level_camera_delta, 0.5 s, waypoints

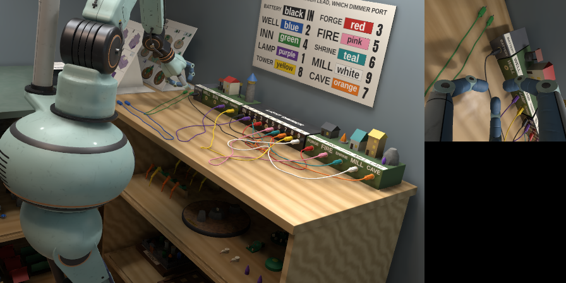R -45 452 1828, 50 73 47, 86 -36 -35, 27, tips 0 -21 133, 19 11 133, -18 11 132. Base. Camera 539, 4 34 94, 99 -11 0

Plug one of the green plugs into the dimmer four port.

R453533565490492512501i499500500m500500499 B500500500
